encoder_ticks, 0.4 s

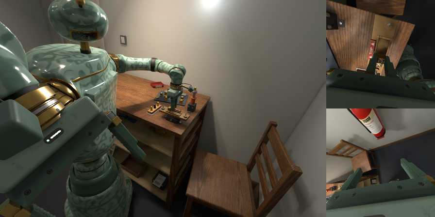R joints -25 75 90 132 150 -139 -67, 327 -454 327, 58 -4 -81, -44 -85 -27, 110. L joints 89 47 -79 113 -135 118 -4, 459 204 97, -1 1 -100, -49 -87 0, 21. Torso joints 280. Base. Camera 390 -574 532, 1 86 -50, 100 3 6
1763,2904,3071,3550,3760,465,1281,110,3063,2583,1146,3333,508,3393,2000,21,280,0,0,2048

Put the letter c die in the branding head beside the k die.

1763,2904,3072,3550,3760,465,1281,110,3055,2592,1146,3344,506,3388,2005,0,280,0,0,2048
